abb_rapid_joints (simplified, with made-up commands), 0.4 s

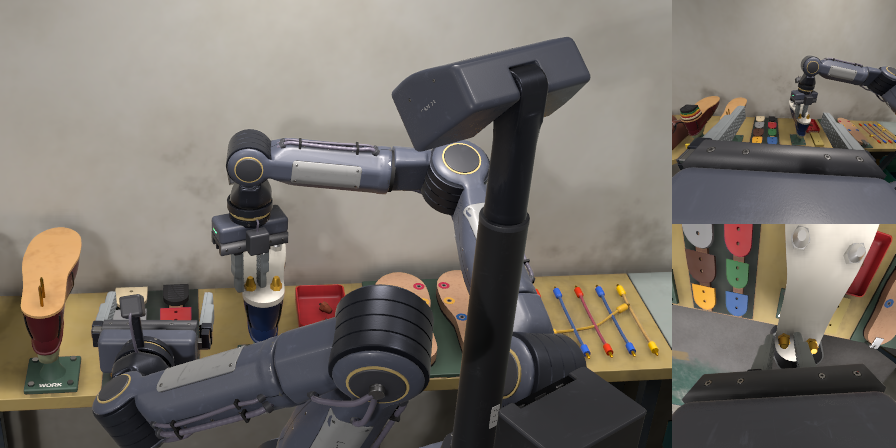R joints 9 61 66 73 -67 95 -112, 532 -46 181, 0 0 -100, -22 -97 0, 27. L joints 40 -31 -6 139 76 73 59, 321 224 373, 81 -59 -7, -59 -81 2, 110. Torso joints 510. Base. Camera -707 751 1207, 67 -52 -53, -60 -80 4
T_ROB_R: MoveAbsJ [9.2,61.2,66.4,73.4,-66.5,94.9,-112.0], v10, fine, tool0;
T_ROB_R: g_MoveTo 27.2;
T_ROB_L: MoveAbsJ [39.8,-31.2,-5.8,139.4,75.7,73.0,59.4], v10, fine, tool0;
T_ROB_L: g_MoveTo 110.0;
Set_torso [510.5];
Set_base [0.0,0.0,0.0];

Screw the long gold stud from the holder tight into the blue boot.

T_ROB_R: MoveAbsJ [9.1,61.2,66.4,73.4,-66.5,94.9,-112.0], v10, fine, tool0;
T_ROB_R: g_MoveTo 0.2;
